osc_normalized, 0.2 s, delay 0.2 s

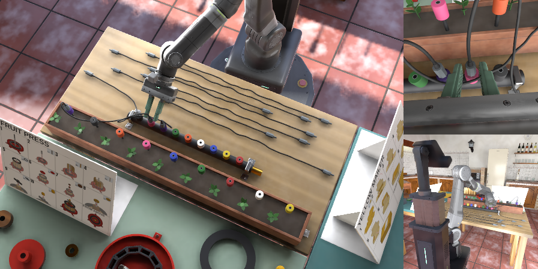R 570 -251 87, 81 -7 -58, -8 -100 0, 25. Base. Camera 1107 189 1519, -34 -16 -92, -36 93 -3

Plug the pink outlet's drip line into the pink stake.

[-0.094, 0.001, 0.125, -0.059, 0.080, 0.062, 0.55, 0.000, 0.000, 0.000]
